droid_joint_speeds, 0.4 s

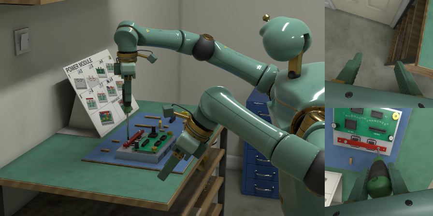R joints 134 18 -106 51 -109 123 160, 661 -185 219, 0 1 -100, -15 99 1, 33. L joints 129 83 -89 126 -121 94 5, 517 348 182, 54 -11 -83, -21 -98 -1, 60. Torso joints 164. Camera 491 1568 702, 3 -96 -29, -100 -3 1

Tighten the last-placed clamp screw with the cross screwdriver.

[0.05, -0.03, -0.05, -0.06, 0.04, 0.03, -0.51, 0.82, 0.00, 0.00, 0.00, 0.00, 0.00, 0.00, 0.00, 0.45, 0.000]
